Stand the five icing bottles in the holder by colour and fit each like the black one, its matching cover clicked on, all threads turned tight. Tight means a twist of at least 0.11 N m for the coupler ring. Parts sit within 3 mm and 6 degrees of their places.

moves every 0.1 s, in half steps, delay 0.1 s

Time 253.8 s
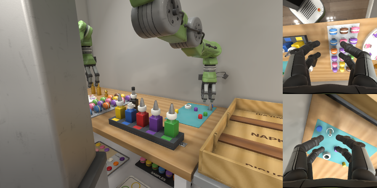C515 R590563444500600500477500403031t518477646i518524647m482524646r482476646e540485388 L433534438500600500430500572052t519534646i518466646m482466646r482534646e408496368

R497506496t500504500i500495500m500496500r500505500e498516498
R497514496e498520498
R495524497t500504500i500495500e500516500
R498524498t500504500i500495500m500496500r500505500e503506504
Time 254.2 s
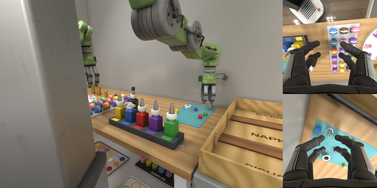C515 R590566444500600500477500403022t518481646i518519647m482521646r482481646e540488387 L433534438500600500430500572052t519534646i518466646m482466646r482534646e408496368

R496526499t500504500i500495500r500504500e503504504
R498520498502500498500t500504500i500495500m500496500r500504500
R498512498t500504500i500495500m500496500r500505500
R497508496t500504500i500495500
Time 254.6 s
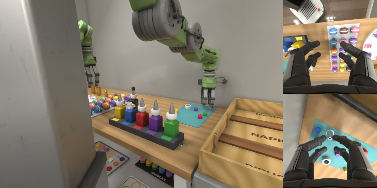C515 R590571444500600500477500403012t518485646i518514647m482517646r482485646e540489388 L433534438500600500430500572052t519534646i518466646m482466646r482534646e408496368

Rt500504500i500495500m500496500r500505500
Rt500499500i500500499r500505500
Ri500500499m500496500r500505500
Rm500496501r500505500
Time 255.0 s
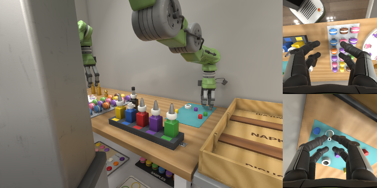C515 R590571444500600500477500403012t518485647i518513647m482513646r482491647e540489388 L433534438500600500430500572052t519534646i518466646m482466646r482534646e408496368

Rr500505500
Rm500496500r500504500
Rm500494500
Rm500494500
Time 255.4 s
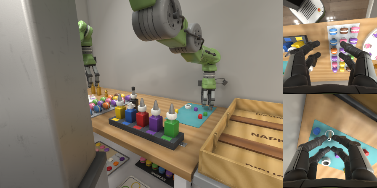C515 R590571444500600500477500403013t518485647i518514646m482509647r482495647e540489388 L433534438500600500430500572052t519534646i518466646m482466646r482534646e408496368

Rm500499499
Rt500504499i500494498m500495497r500507497
Rt500505498i500493497m500494496r500509496
Rt500503499i500495499m500495498r500506498
R498494498t500503499i500496499r500505498
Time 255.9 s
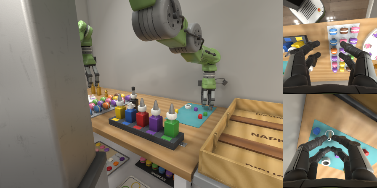C515 R590571444500600500477500403010t518486646i518512646m482508646r482496647e540489388 L433534438500600500430500572052t519534646i518466646m482466646r482534646e408496368

R496480499
R489464496
R464452487500502500500i500495498r500506497
R430448480
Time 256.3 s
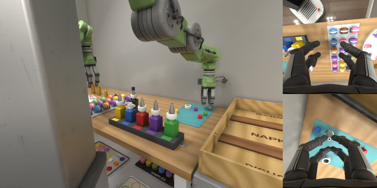C515 R589567444500600501477501403010t518486646i518512646m482508647r482496647e537489385 L433534438500600500430500572052t519534646i518466646m482466646r482534646e408496368

R398446479t500504499i500494498m500493497r500507497
R380446482498504500500t500505498i500493497m500492496r500508496
R371448487t500506498i500492497m500491496r500509496
R370450493498504502500t500507498i500491497m500490496r500510496
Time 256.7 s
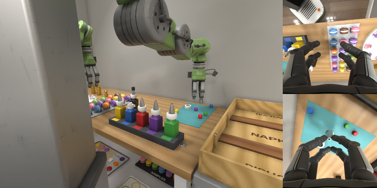C515 R568556440501600501475501403010t518486646i518512646m482508646r482496646e521492375 L432534437500600500430500572052t519534646i518466646m482466646r482534646e408496368

R368452497498504502500
R368454495498504502500
R369456489498504502500i500490496r500510495e453502467
R370458483e456512466 Le500500502
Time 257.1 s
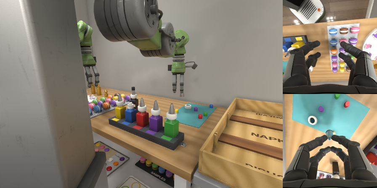C515 R542546439501600500472501404009t518487647i518512646m482508646r482496647e510492367 L433534438500600500430500572052t519534646i518466646m482466646r482534646e408496369

R368462471499504504500
R371464461
R375470446498504502500
R379476435
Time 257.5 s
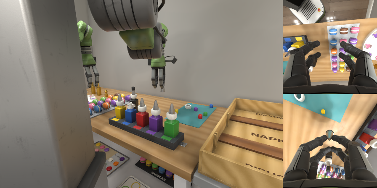C515 R516538433501600501470501405009t518487647i518512646m482508647r482497646e502492357 L432534438500600500430500572052t519534646i518466646m482466646r482534646e408496369

R385484422498504502500
R393490417
R402502412498502502500
R417512415
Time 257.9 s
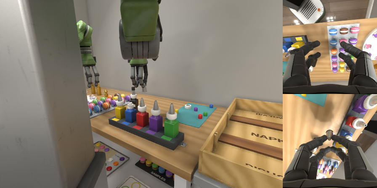C515 R493535418501600501468501405009t518487647i518512646m482508647r482497646e501493342 L432534437500600500430500572052t519534646i518466646m482466646r482534646e408496369

R442522436
R465528459
R485522480498502502500
R495512493
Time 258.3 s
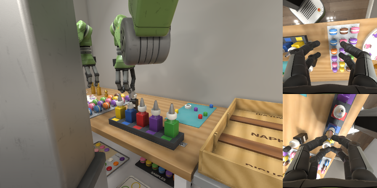C515 R483539406500600501467501406009t518487647i518512646m482508647r482497646e503497335 L432534437500600500430500572052t519534646i518466646m482466646r482534646e408496369

R498504498
R498500498498500500500
hold
hold
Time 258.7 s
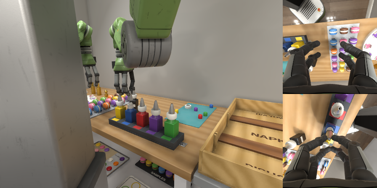C515 R482540406500600500467500406009t518487647i518512646m482508647r482497646e503497335 L432534438500600500430500572052t519534646i518466646m482466646r482534646e408496369

hold
hold
R501500496
R501502496
hold
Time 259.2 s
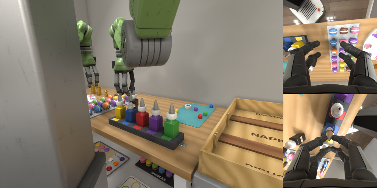C515 R482540406500600499467499406009t518487647i518512646m482508647r482497646e503497335 L432534438500600500430500572052t519534646i518466646m482466646r482534646e408496369

hold
hold
R500508498502500500500
R498518498
R498524498
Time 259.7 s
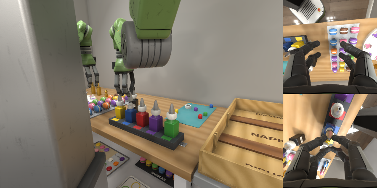C515 R482542406500600500467500406009t518487647i518512646m482508647r482497646e503498334 L432534438500600500430500572052t519534646i518466646m482466646r482534646e408496369

R500520498
R500514498
hold
R500502498
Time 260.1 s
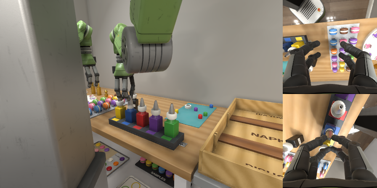C515 R482546406500600500467500406009t518487647i518512646m482508647r482497646e503500334 L432534438500600500430500572052t519534646i518466646m482466646r482534646e408496369

hold
hold
R500498498t500505498i500493498m500492497r500508497
Rt500502499i500498499m500497499r500503499
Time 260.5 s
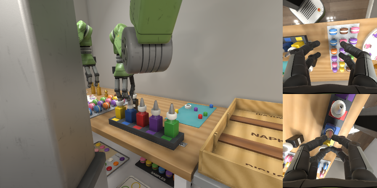C515 R482546406500600500467500406009t518487647i518512646m482508647r482497646e503500334 L432534438500600500430500572052t519534646i518466646m482466646r482534646e408496369

R500498498t500499500i500501500m500501500r500499500
Rt500498500i500501500m500501500r500499500
R500496498t500498500i500502500m500502500r500498500
R500492498t500498500i500502500m500502500r500498500
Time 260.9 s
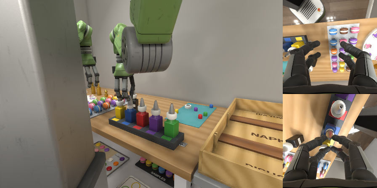C515 R482545406500600500467500406013t518485647i518514647m482510647r482495647e503500334 L432534438500600500430500572052t519534646i518466646m482466646r482534646e408496369

R500484498t500495500i500506500m500507500r500493500
R500474500t500490500i500511500m500513500r500482500
R505466503500498500500t500487500i500514500m500516500r500479500
R514462512502496500500t500491500i500509500
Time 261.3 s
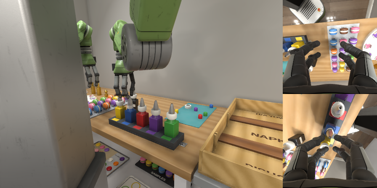C515 R483541407500600500467500406032t518475647i518523647m482521647r482481647e503497335 L432534438500600500430500572052t519534646i518466646m482466646r482534646e408496369

R538464537502488500500t500497500
R564468563500480500500
R585480580500476498500
R596494585500474498500
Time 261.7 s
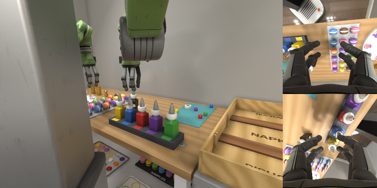C515 R494535418500600500478500402039t518472647i518528647m482528647r482472647e500492344 L432534437500600500430500572052t519534646i518466646m482466646r482534646e408496369

R604506584502472498500
R607508579502470500500
R612508572502470500500
R615508566502470498500
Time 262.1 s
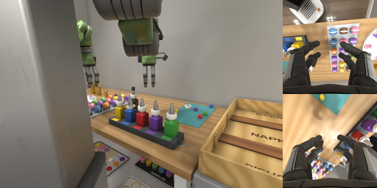C515 R516536435499600499499499400039t518472647i518528647m482528647r482472647e503490361 L432534438500600500430500572052t519534646i518466646m482466646r482534646e408496369

R618512561504472497500
R617516555504472497500
R621524549502472498500
R620534545502472498500
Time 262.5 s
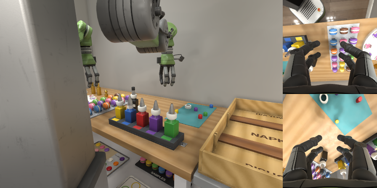C515 R540540446499600499519499402039t518472647i518528647m482528647r482472647e513488376 L432534438500600500430500572052t519534646i518466646m482466646r482534646e408496368

R617548537504474497500
R608562530504476497500
R588578519502480498500
R565586513502486498500
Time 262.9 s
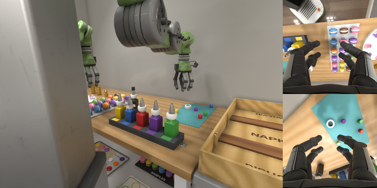C515 R562552453499600499535499406039t518472647i518528647m482528647r482472647e525488386 L433534438500600500430500572052t519534646i518466646m482466646r482534646e408496368

R535576507504492497500
R515554504
R502528500
R498512498
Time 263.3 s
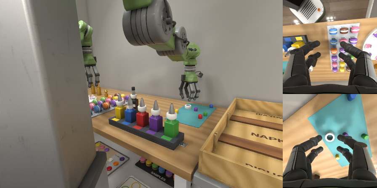C515 R567565454500600500539500408039t518472647i518528647m482528647r482472647e528492388 L433534438500600500430500572052t519534646i518466646m482466646r482534646e408496368

R496502499
hold
hold
hold
hold
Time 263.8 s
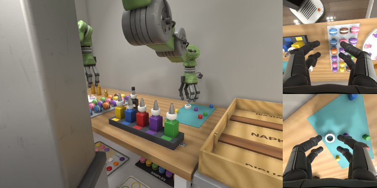C515 R567565454500600500538500408039t518472647i518528647m482528647r482472647e527492388 L433534438500600500430500572052t519534646i518466646m482466646r482534646e408496368

hold
R496496499
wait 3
R499508496t500506500i500495500m500494500r500506500
R499520496
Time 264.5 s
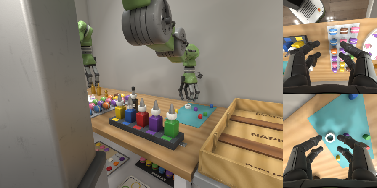C515 R567565454500600500539500408039t518472647i518528647m482528647r482472647e527492388 L433534438500600500430500572052t519534646i518466646m482466646r482534646e408496368

R497532496t500506500i500495500m500494500r500506500
R498536498500498500500t500506500i500495500m500494500r500506500
R498534498t500506500i500495500m500494500r500506500
R498526498500500500500t500506500i500495500m500494500r500506500
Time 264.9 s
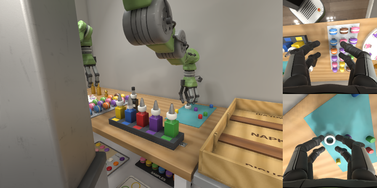C515 R567572454500600500539500408025t518481647i518521647m482520647r482479647e528494389 L433534438500600500430500572052t519534646i518466646m482466646r482534646e408496368

R500518498t500506500i500495500m500494500r500506500
R500508498t500506500i500495500m500494500r500506500
R498504498t500500499i500495500m500499500r500506500
Rt500503499i500497499m500495498r500504498
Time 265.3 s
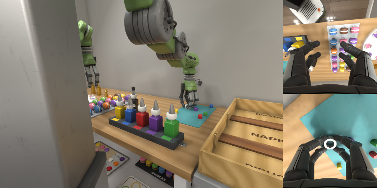C515 R567575454500600500539500408015t519486647i518517647m482516648r482485647e528495390 L433534438500600500430500572052t519534646i518466646m482466646r482534646e408496368

R497502496t500507497i500491497m500489496r500509496
Rt500511496i500486494m500484493r500514493
Rt500511496i500485494m500483493r500515494
Rr500515494
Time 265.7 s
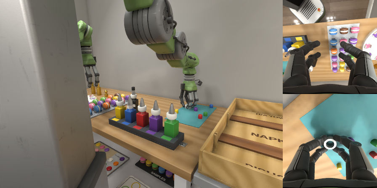C515 R567576454500600500539500408012t519487646i518515646m482514647r482487646e528495390 L433534438500600500430500572052t519534646i518466646m482466646r482534646e408496368

Rt499510496m500485494
hold
R498496498
R497480496
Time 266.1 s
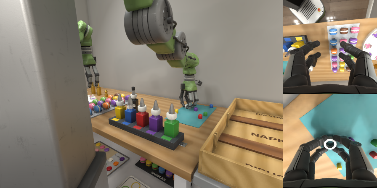C515 R567575454500600500539500408011t519488646i518515646m482514646r482487646e528495390 L433534438500600500430500572052t519534646i518466646m482466646r482534646e408496368

R495458497500498500500
R487422492500492500500
R471396484500486500500
R447388473500472500500
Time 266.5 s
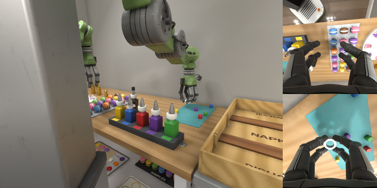C515 R564562453500600500544500410011t519488646i518515646m482514646r482487646e525492386 L433534438500600500430500572052t519534646i518466646m482466646r482534646e408496368

R424398465498458500500
R399422462498442500500
R383444463498430500500
R375458464498422500500e446496449
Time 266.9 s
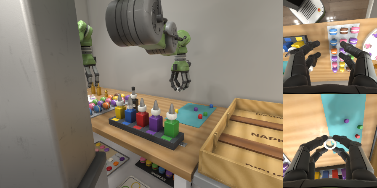C515 R546545446501600501574500432011t519488646i518515646m482514646r482487646e514489375 L433534437500600500430500572052t519534646i518466646m482466646r482534646e408496369

R375462460498422502500e450508451
R377468452496426503500
R380474441496432501500
R384478428498440500500
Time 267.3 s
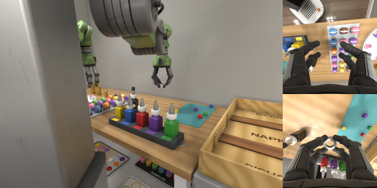C515 R521538437501600500597499478011t519488646i518515646m482514646r482487646e504489362 L432534438500600500430500572052t519534646i518466646m482466646r482534646e408496369

R389482420498446502500
R396488412498454502500
R401494408498458502500
R411500406498464502500
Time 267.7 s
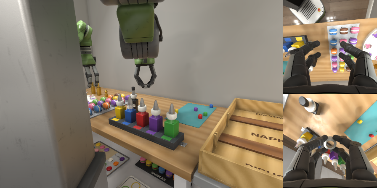C515 R500535419501600501599499512011t519488646i518515646m482514646r482487646e500493344 L432534437500600500430500572052t519534646i518466646m482466646r482534646e408496369

R422504413496470503500
R442508434496478501500
R461512455498486500500
R480512477
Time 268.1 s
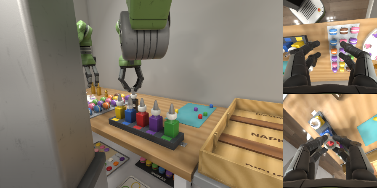C515 R488537406501600500596499528011t519488646i518515646m482514646r482487646e503493333 L432534437500600500430500572052t519534646i518466646m482466646r482534646e408496369

R493508491498498502500
hold
hold
hold
